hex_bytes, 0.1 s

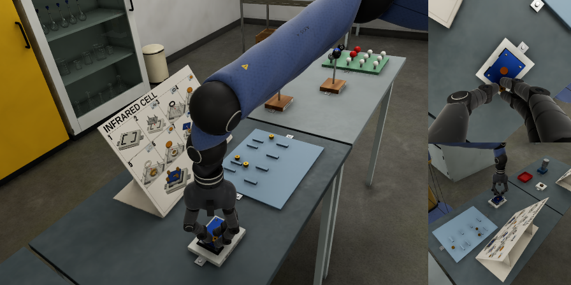R -66 629 527, -6 100 2, 100 6 3, 1, tips 0 -12 176, 15 10 177, -15 12 178. Camera 684, -6 57 82, 100 10 0

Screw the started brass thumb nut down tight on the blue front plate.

80F8018067F67FAA6FFFF800800800800800800800800800
